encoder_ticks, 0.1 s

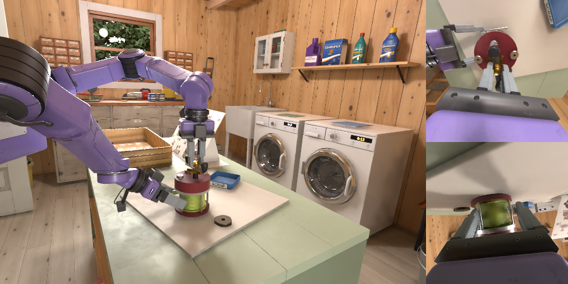R joints 100 -14 49 89 10 53 -76, 492 203 51, 66 49 -56, -60 80 0, 79. L joints 117 39 57 90 85 90 130, 552 210 171, 0 0 -100, 91 41 0, 20. Torso joints 684. Base. Camera 651 -467 394, -7 97 -23, 100 8 4
3182,1889,2611,3061,2158,2646,1179,79,3378,2493,2693,3075,3012,3068,3529,20,684,0,0,2048

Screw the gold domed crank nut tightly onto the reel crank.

3182,1888,2611,3060,2159,2646,1178,70,3380,2490,2685,3076,3020,3058,3092,0,684,0,0,2048
